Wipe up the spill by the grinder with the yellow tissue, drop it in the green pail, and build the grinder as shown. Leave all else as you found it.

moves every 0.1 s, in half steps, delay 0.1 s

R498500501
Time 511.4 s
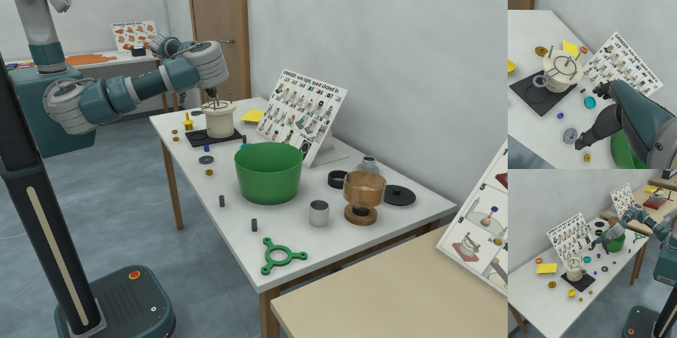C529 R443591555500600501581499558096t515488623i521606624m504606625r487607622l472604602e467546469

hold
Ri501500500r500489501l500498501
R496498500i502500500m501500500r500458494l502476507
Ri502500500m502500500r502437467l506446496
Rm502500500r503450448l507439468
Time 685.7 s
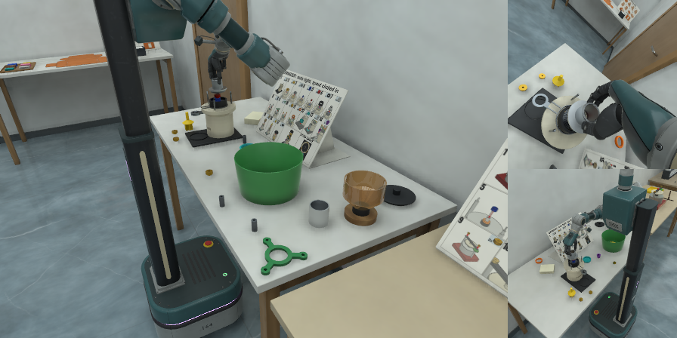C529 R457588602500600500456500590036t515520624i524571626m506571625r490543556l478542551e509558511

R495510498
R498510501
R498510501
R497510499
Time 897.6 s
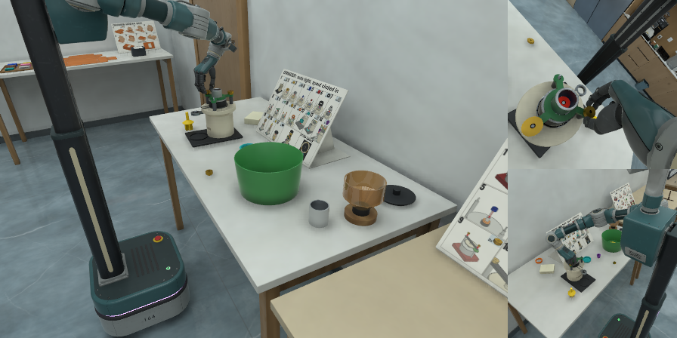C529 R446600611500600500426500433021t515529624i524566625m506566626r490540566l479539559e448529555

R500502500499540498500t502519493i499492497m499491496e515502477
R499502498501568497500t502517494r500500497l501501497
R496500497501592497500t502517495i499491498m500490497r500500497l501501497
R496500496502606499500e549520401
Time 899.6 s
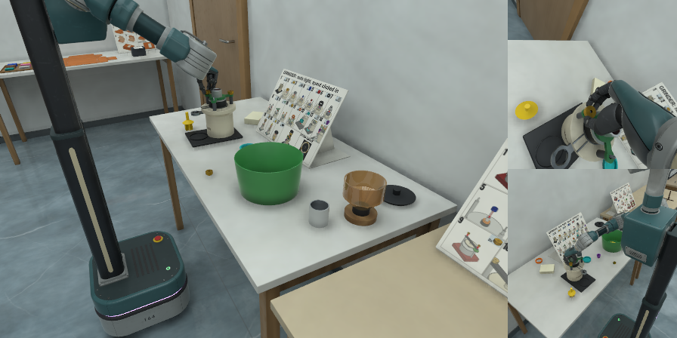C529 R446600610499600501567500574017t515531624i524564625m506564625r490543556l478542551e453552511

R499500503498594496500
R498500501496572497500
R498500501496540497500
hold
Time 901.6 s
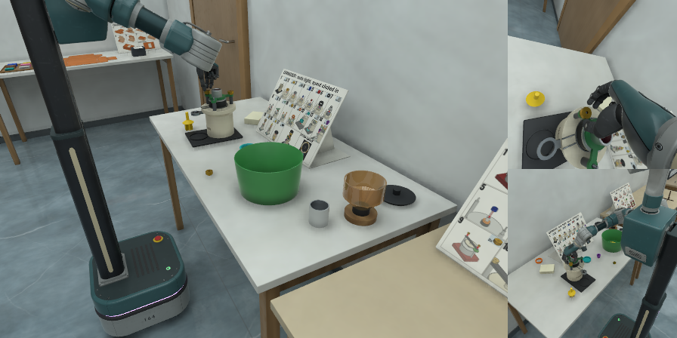C529 R446596610501600499521501598030t514524624i524570625m506570625r490540564l479539559e460542506

R501498502502418504500r500500502e526440520
R499498503499422503500
R499498503501420502500
R496500502502416504500
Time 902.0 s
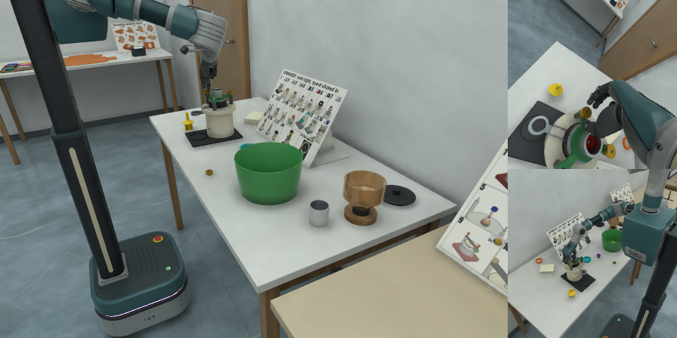C529 R446596610501600499455501590030t514524624i524570625m506570625r490540566l479539559e465530511

R496498502502412504500
R497498504499404503500
R497500504500396500500e479494596
R497498504500394500500
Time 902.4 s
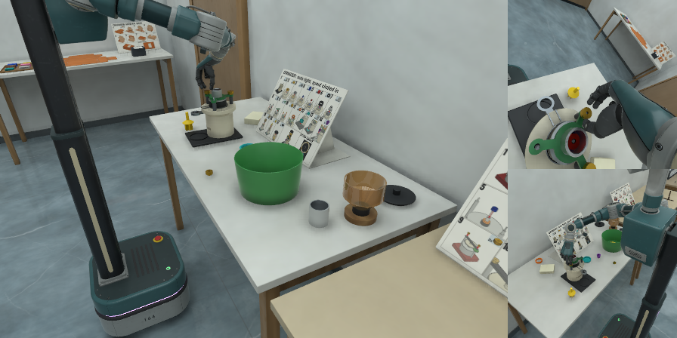C529 R446596610500600500410500543030t514524624i524570625m506570625r490540566l479539559e462532526

R498498501500394500500
R498500501498394501500e457478609
R498500501497402499500
R499498503499416498500
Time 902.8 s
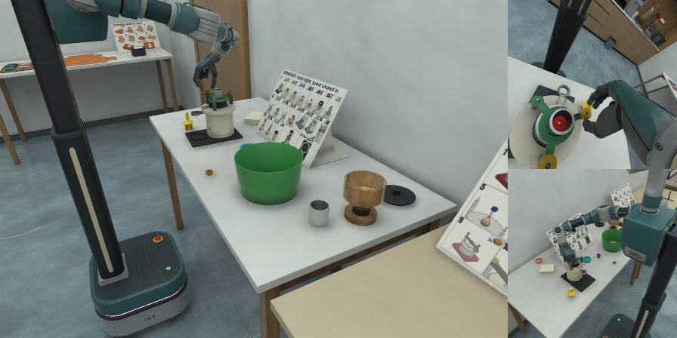C529 R446596611499600501405500469030t514524624i524570625m506570625r490540566l479539559e454528547

R500506500499434498500
R502518499499452498500
R499526498499470498500t501504500i500497500m500495500
R497520499t501510500i500491500m500490500
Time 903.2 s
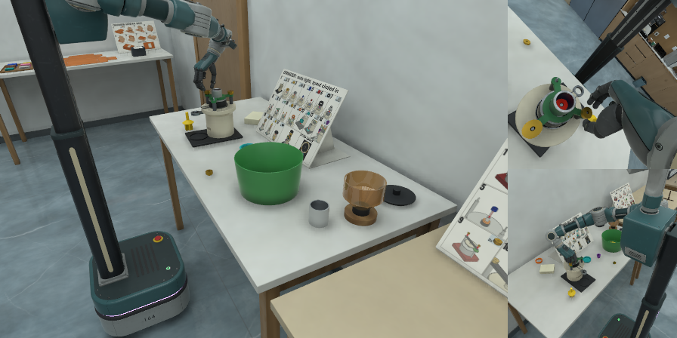C529 R446599611499600501427500431030t514524624i524570625m506569625r490540566l479539559e448528555

R497512499499498498500t500510500i500490500m500490500
R499506498499502498500t500499500i500502500m500500499
R502504499499516498500t501506498i499500499m500498498r500500498l500500499
R502504499499542498500t502515495i499496498m500495497r500500497l501500497e516504478
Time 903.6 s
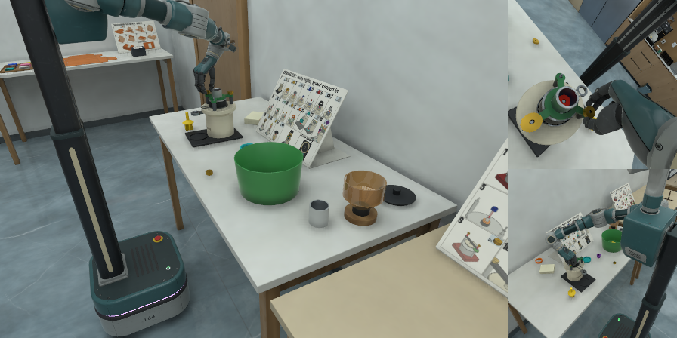C529 R446601611500600500429500430022t515529625i524566625m506565625r490540566l479539559e447529556

R501502497501570497500t502518494i499493498m500492497
R498500496501592497500t502515495i499492498r500500497l501501497
R497500495502608499500t502516495i498490498m500488496r500500497e549520399
R496500496500614500500l500500498
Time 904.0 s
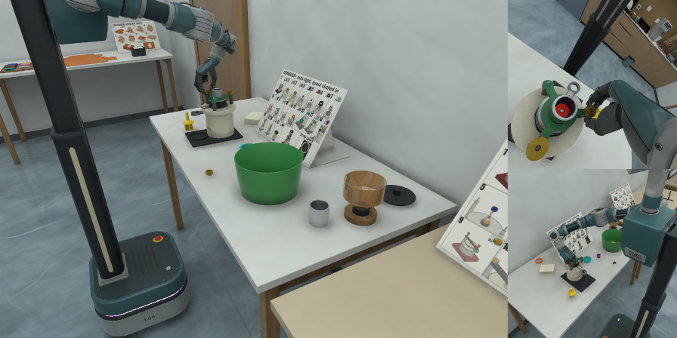C529 R446601611501600500403501477018t515532623i524565625m506565625r490540562l479540556e456532541

R496500496500614500500r500500497l500500498
R496500497501614497500t503518494m499490496l500500498e532510387
R496500497501610497500
R497500499502598499500r500501498l500501498
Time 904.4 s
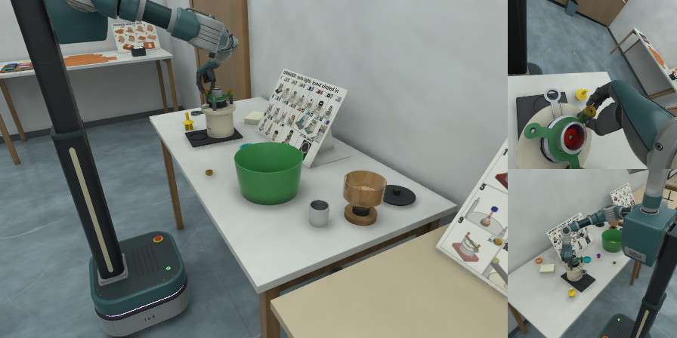C529 R446601610501600499417501555017t514532624i523564625m506564625r490540559l479540553e463533519

R497502499502586499500
R497502499499580498500
R497500499499576498500r499501499l500501499e501502466
R497500499502574499500
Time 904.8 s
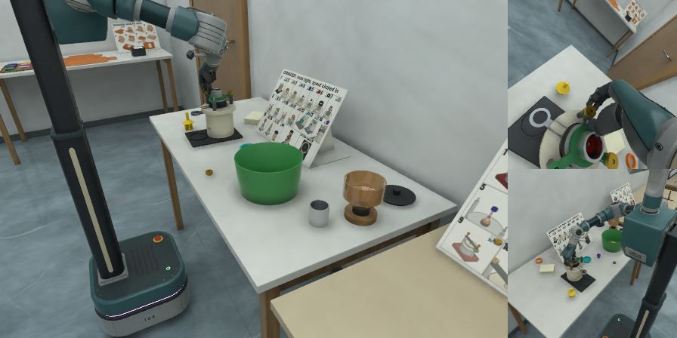C529 R446600610500600499464501593017t515532624i523565625m506564625r490541557l478541552e464532509

R496502500501578497500
R496502500499584498500t503518494i499491497m500491497r500501499
R496500502501590497500
R496500502500600496500
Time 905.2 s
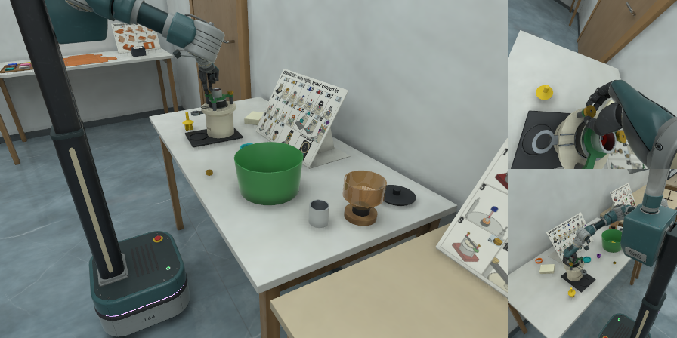C529 R446600610499600500521500598017t515532624i524564625m506564625r490542556l478542551e459543506

R497500504498610496500
R497500504498614496500e445564568
R497500504498610496500
R497500504498596496500
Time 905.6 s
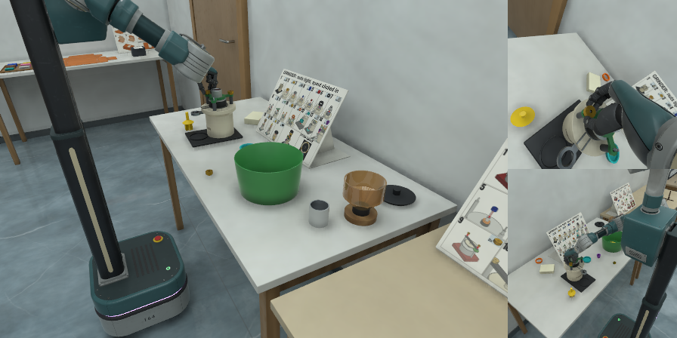C529 R446600610499600500584500554017t515531624i524564625m506563625r490542556l478542551e448557518

R497500504498578496500
R496500502499546498500
R498500501499518498500e494500519
hold
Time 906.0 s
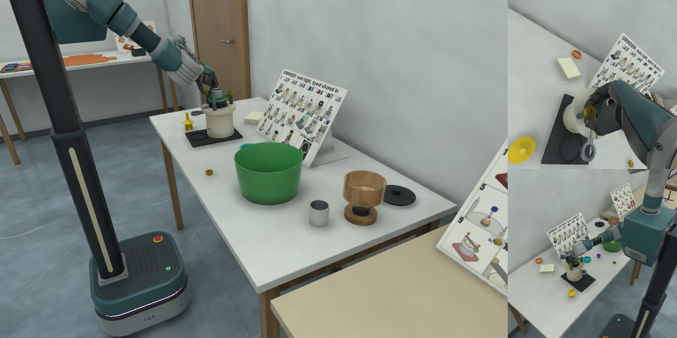C529 R446600611500600501599500511017t514531624i524564625m506563625r490542556l478542551e441561527

hold
R498496501498498501500t503515496i499494499m500494498r500501500
R498490501498496501500t501505499i500498500m500498500
R498484501500492500500t500499500i500501500m500501500r500499500
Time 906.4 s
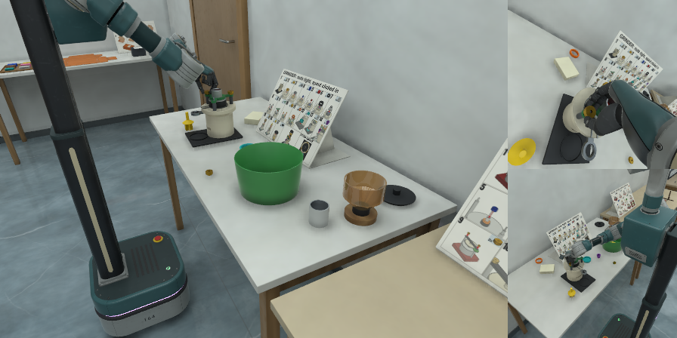C529 R446600611500600500599500511018t515531624i524564625m506564625r490542556l478542551e442560527

R498480501500488500500t500499500r500499500
R496478502500482500500t500499499i500502499m500502499
R496482500498472501500t500497500i500503500m500503500
R497490499498456501500t500495500i500504500m500505500r500498503l500500503
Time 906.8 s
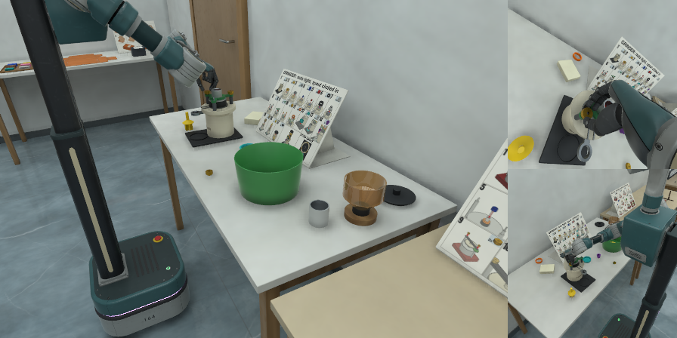C529 R446596611500600500598500521021t515529624i524566624m506565625r490542556l478542551e445558525

R500496500500438500500r500499506l501498505e538472451
R499500498501418502500l501497504
R499500498500404504500r500500503l500498504
R498500496500398504500m501500500r500500502l500499504e550444434
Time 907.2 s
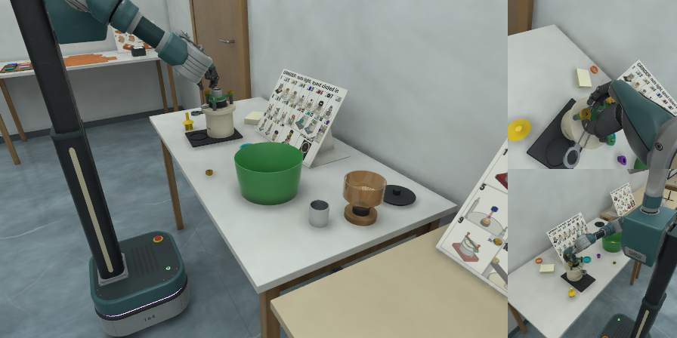C529 R446596611501600499575500566029t515525624i524569625m506570625r490540562l479540556e453551513

R497498499502396504500r500500502l500500503
R497500499502402504500r500500502
R498500501502408504500r500500502e537432488
R498498501501414502500r500500502
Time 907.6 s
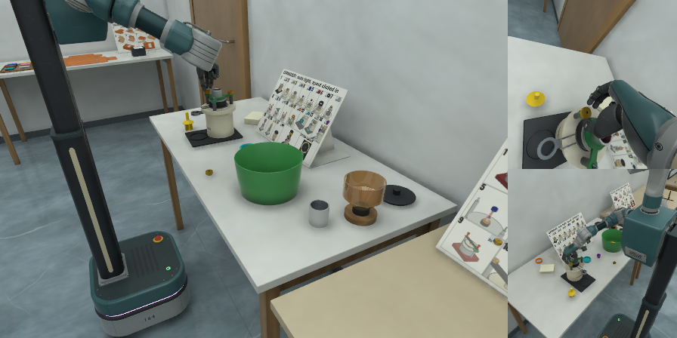C529 R446596610500600499513501599030t515524624i524569625m507570625r490540564l478539559e462538506

R501496502501418502500
R499498503502422504500e513464529
R499498503502420504500
R498500501499418503500
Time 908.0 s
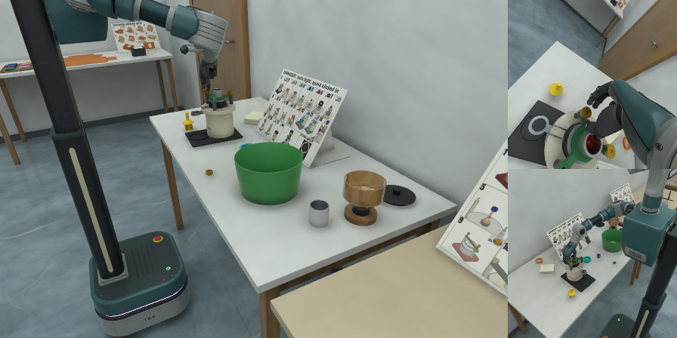C529 R446596610501600500455501589030t515524624i524569625m507570625r490540566l478539559e465530511

R496500502499412503500
R497498504501402502500
R497498504501396502500e477498597
R496500502499394503500
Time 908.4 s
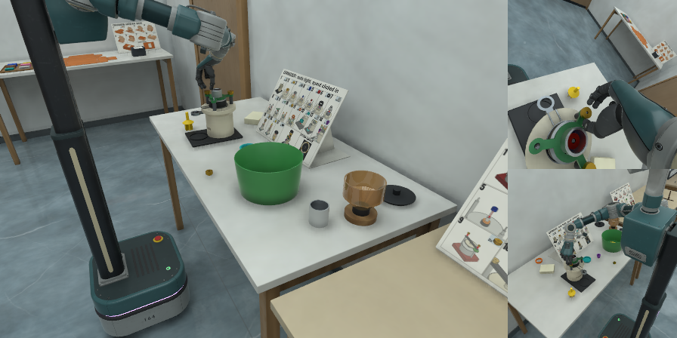C529 R447596610500600500410500543030t515524624i524569625m507570625r490540566l478539559e462531526

R497498504498394501500
R496500502500394500500e459480608
R498498501500402500500
R500498500499416498500
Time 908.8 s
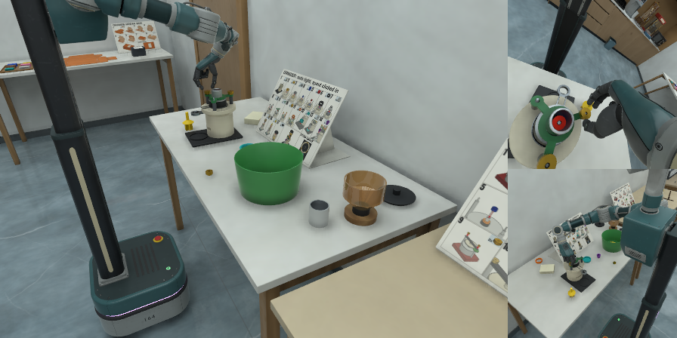C529 R446596611499600501405500469030t515524624i524569625m507570625r490540566l478539559e454528547

R500506500498434496500
R500520500498452496500
R499526498497470499500t500504500i500497500m500495500
R499522498t500510500i500492500m500490500
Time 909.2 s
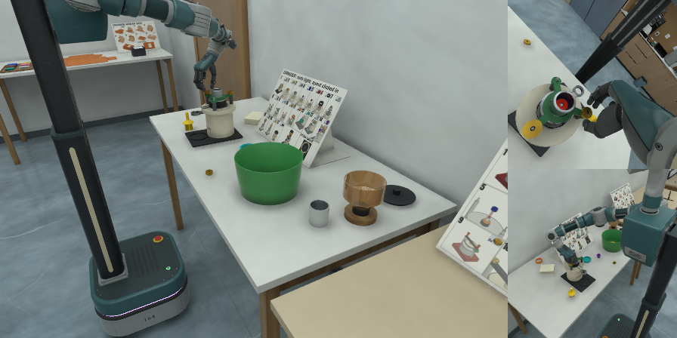C529 R446599611500600500427500431030t515524624i524569625m507569625r490540566l478539559e448528556

R499512498t500510500i500490500m500490500
R499504498501502497500t500501499i500502500m499500499
R500504500501516497500t501507497i499500499m499497497r500500498l501500498
R500504500501542497500t502516494i498496498m499494496r500500497e518502478
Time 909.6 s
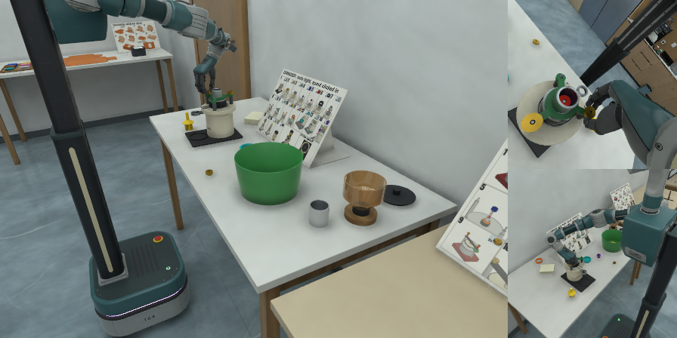C529 R446601611500600500429500430021t515529624i524565625m506566625r490540566l478539559e447529556

R499502498500570500500t502516495i498493498m500492497l501500497
R498500496502592499500t502516495i499490497m500490497r500500497
R496500496502606499500r500500497l501500498e550520400
R496500496501612497500r500500497l500500498
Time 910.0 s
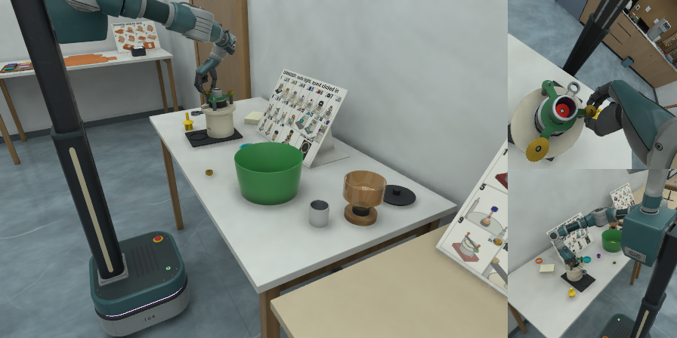C529 R446601611501600500403501477018t515532623i524565625m506565624r490540562l479539556e456532541

R496500497499614498500i498492498r500500497l500500498
R496500497500614500500l500500498e531512388
R496500497502608499500r500501497l500501498
R497500499502596499500
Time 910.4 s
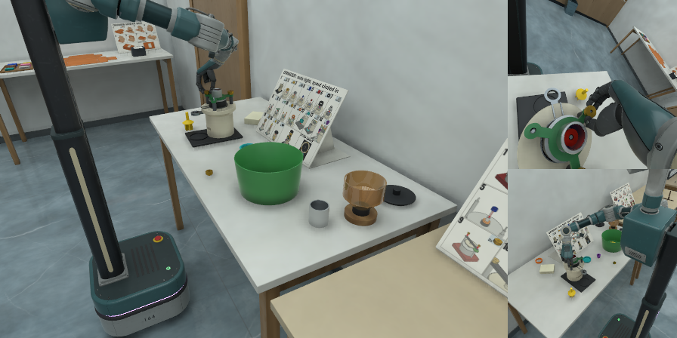C529 R446601610500600499417501556018t514532623i524564625m506565625r490540559l479539553e463534519

R497500499501586497500
R497500499501580497500r499501499l500501499
R497502499501576497500e501504466
R497500499499574498500
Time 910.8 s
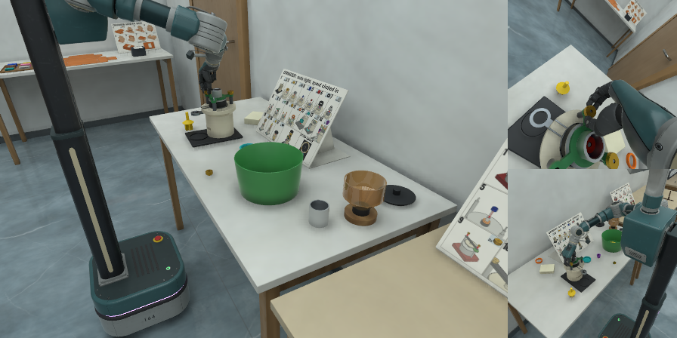C529 R446600610500600500465500594018t514532623i524565625m506565625r490541557l478541552e464532509

R496500500499576498500r500501499l500501499
R496502502499582498500
R496500502501590497500
R496500502500600496500
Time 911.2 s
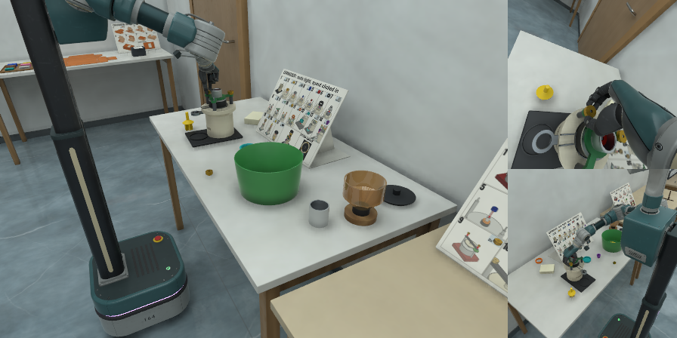C529 R446600610499600500521500598018t515532623i524565625m506564625r490542556l478542551e460543506

R497500504498610496500
R497500504498614496500
R497500504498612496500e440554580
R497500504498598496500
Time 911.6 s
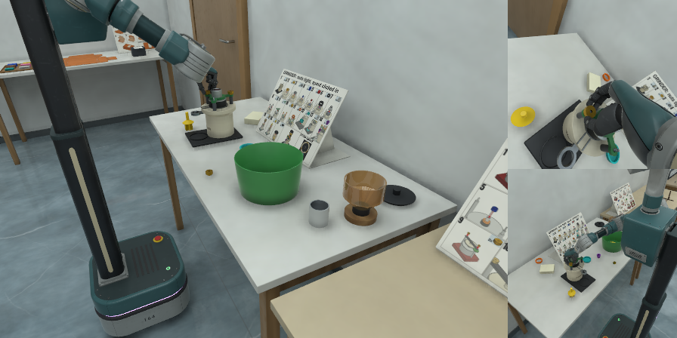C529 R446600610499600501584500555018t515531623i523564625m506564625r490542556l478542551e448557518

R497500504498578496500
R498498501498546496500
hold
R498500501
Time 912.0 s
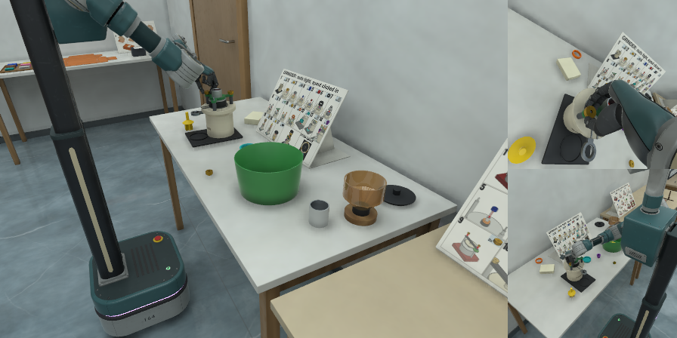C529 R446601611500600501599499511018t514531623i523564625m506564625r490542556l478542551e441561527

R498500501498500501500
R498498501t502513496i499495498m500494498r500501500
R498496501498498501500t501505499i500498499m500498499
R498492501t500499500i500501500m500501500r500499500
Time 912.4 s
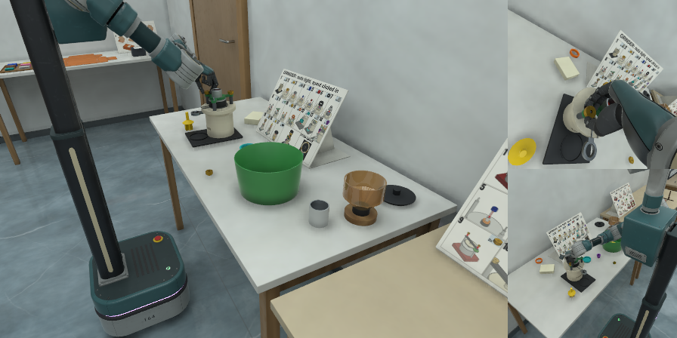C529 R446601611500600500599500510018t514531623i523564624m506564625r490543556l478542551e441561527

R498484501500494500500t500499500i500501500m500501500r500499500
R498478501500488500500t500499500i500502500m500502500
R497478499500480500500t500499500i500503500m500502500
R497484499500472500500t500497500m500503500r500499502l500499501e527482482
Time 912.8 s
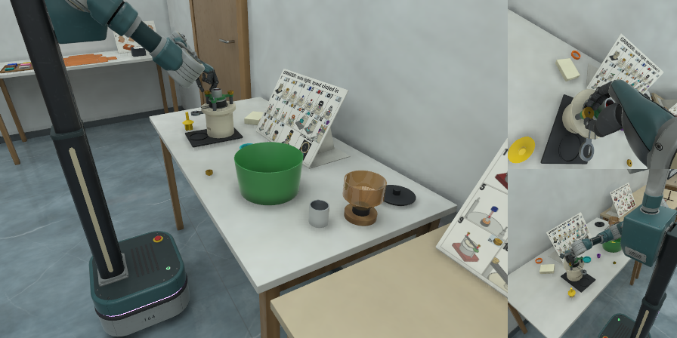C529 R446597611500600500599500517022t514529624i524566624m506566625r490542556l478542551e443559525

R497490499498456501500t501496500i500502501m500503500r500499506l501497503
R497496499498440501500i500502500l500499504
R497500499501420502500i500501500l500499503
R499500498501404502500i500501500r500500502l500501504e550452430
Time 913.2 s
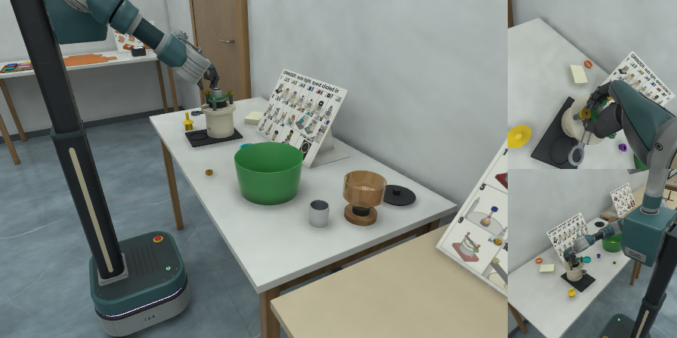C529 R446595611500600499590500544028t514525624i524569625m506569625r490541561l478540554e448556520

R499500498499398503500t500499501r500500502l501499504
R499498498500398504500r500500502l501499504
R498500501502402504500r500500502e541432466
R498498501502406504500r500500502
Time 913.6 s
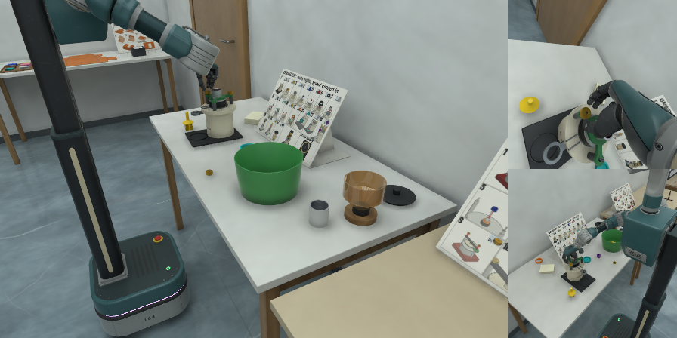C529 R446596610500600499530501595030t514524625i524570625m506569625r490541564l479539559e460541506

R500498500502414504500
R500498500502420504500r500500501
R498500501501422502500e514464529
R497498504501420502500
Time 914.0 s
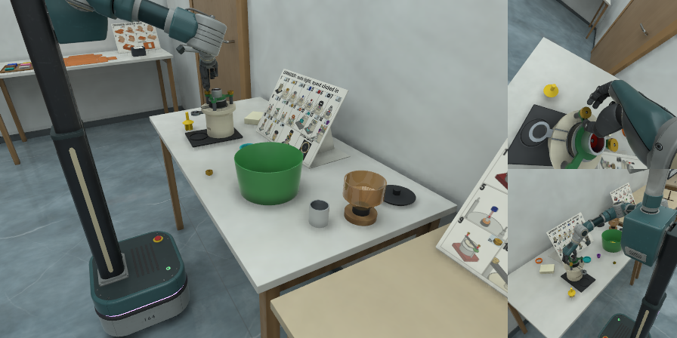C529 R446596610501600499469501595031t514524625i524570625m506569625r490540566l479539560e465530509

R497498504500418504500
R496498502500412504500
R496500502501404502500
R497500504501398502500e478498594
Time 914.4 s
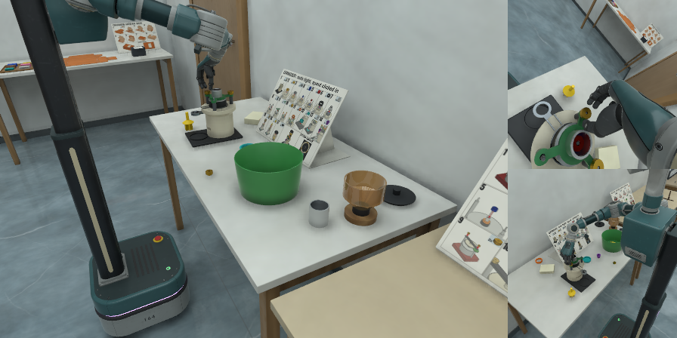C529 R446596610500600500420500560030t515524625i524570625m506569625r490540566l479539560e463532521

R497500504501396502500
R499498503500396500500
R498500501499396498500e459478606
R498498501497404499500
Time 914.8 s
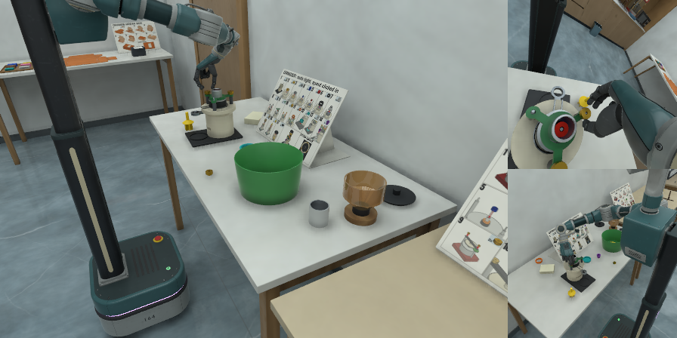C529 R446596611499600501401500490030t514524625i524570625m506569625r490540566l479539560e457529541

R498498501497418499500
R499508498499436498500
R501522497499454498500
R499526498499474498500t500507499i500496500m500495500
